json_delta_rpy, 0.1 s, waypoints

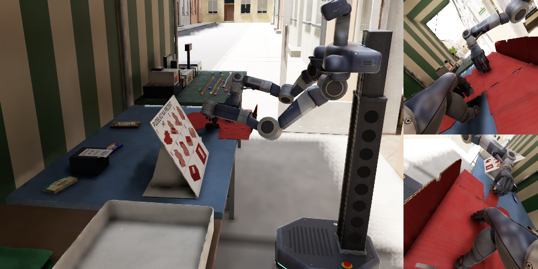R 520 -311 815, 2 3 -100, 14 99 3, 96, tips 15 -12 122, 21 105 125, 4 106 125, -13 107 122, -28 105 102. L 596 -68 850, 4 -47 -88, -7 88 -48, 31, tips 15 -24 124, 21 -70 125, 4 -70 125, -12 -71 122, -28 -72 109. Base. Camera 318 1761 1398, 18 -93 -31, -98 -18 -1

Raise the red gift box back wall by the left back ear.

{"right": {"position": {"x": -1.0, "y": -0.1, "z": -18.9}, "rotation": {"roll": -1.4, "pitch": 1.5, "yaw": -0.9}, "grip": 0.92, "thumb": {"thumb_x": 0.2, "thumb_y": 4.7, "thumb_z": 0.4}, "index": {"index_x": 0.0, "index_y": 1.4, "index_z": -0.6}, "middle": {"middle_x": -1.7, "middle_y": -1.6, "middle_z": 2.2}, "ring": {"ring_x": 0.0, "ring_y": 0.2, "ring_z": -0.1}, "little": {"little_x": 0.6, "little_y": 0.2, "little_z": -0.5}}, "left": {"position": {"x": 1.6, "y": -0.6, "z": -1.4}, "rotation": {"roll": 0.3, "pitch": 0.3, "yaw": 0.4}, "grip": 0.31, "thumb": {"thumb_x": -0.2, "thumb_y": 0.3, "thumb_z": 0.0}, "index": {"index_x": 0.0, "index_y": 0.5, "index_z": 0.1}, "middle": {"middle_x": 0.0, "middle_y": 0.0, "middle_z": -0.5}, "ring": {"ring_x": 0.0, "ring_y": 0.7, "ring_z": 0.0}, "little": {"little_x": 0.1, "little_y": 0.3, "little_z": 0.0}}}
